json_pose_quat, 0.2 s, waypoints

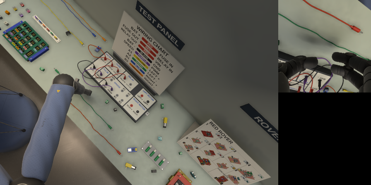R 671 -335 96, 20 19 -96, -61 79 3, 28, tips 0 -26 159, 15 25 160, -15 25 160. Base. Camera 619 -747 1277, 28 17 -94, 83 -53 15
{"arm": {"position": [0.671, -0.335, 0.096], "rotation": [0.124, -0.318, 0.938, 0.057], "gripper": 0.028, "thumb": [0.000, -0.026, 0.159], "index": [0.015, 0.025, 0.160], "middle": [-0.015, 0.025, 0.160]}, "base": [0.000, 0.000, 0.000]}

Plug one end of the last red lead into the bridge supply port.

{"arm": {"position": [0.633, -0.321, 0.082], "rotation": [0.080, -0.517, 0.852, 0.016], "index": [0.015, 0.025, 0.161], "middle": [-0.015, 0.024, 0.161]}}
